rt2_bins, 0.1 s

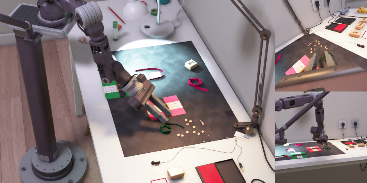R 626 -218 46, 80 -9 -59, -12 -99 0, 30. Camera 834 -1401 1225, -19 72 -66, 96 27 2

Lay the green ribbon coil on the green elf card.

0 129 126 123 128 128 128 185
